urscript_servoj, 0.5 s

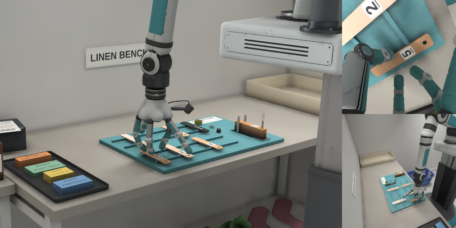R joints -4 62 110 -1 8 -72, 487 34 54, 0 0 -100, 23 97 0, 38, tips 0 -27 146, 112 -36 129, 16 21 146, -16 22 147, -113 -37 129. Torso joints 860. Camera -512 1264 596, 59 -77 -27, -79 -61 3
servoj([-0.0782, 1.0763, 1.9202, -0.0113, 0.1424, -1.2515])
rq_move(194)
set_thumb([0.000, -0.027, 0.146])
set_index([0.112, -0.036, 0.129])
set_middle([0.016, 0.021, 0.146])
set_ring([-0.016, 0.022, 0.147])
set_little([-0.113, -0.037, 0.129])
set_torso([0.860])

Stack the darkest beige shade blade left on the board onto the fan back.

servoj([-0.0773, 1.1363, 1.8758, -0.0135, 0.1269, -1.2504])
rq_move(210)
set_thumb([0.000, -0.023, 0.146])
set_index([0.110, -0.036, 0.131])
set_middle([0.014, 0.018, 0.146])
set_ring([-0.013, 0.018, 0.145])
set_little([-0.111, -0.036, 0.131])
